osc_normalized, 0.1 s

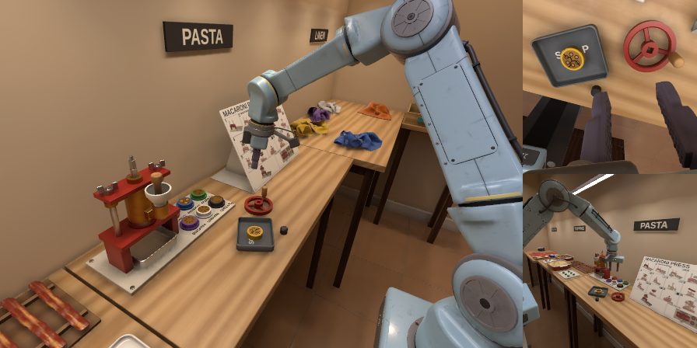R 574 -215 187, 8 7 -99, 48 -88 -2, 36. Base. Camera 266 385 528, 38 -79 -48, -88 -46 7

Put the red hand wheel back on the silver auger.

[-0.045, -0.109, -0.079, -0.002, -0.005, 0.080, 0.00, 0.000, 0.000, 0.000]
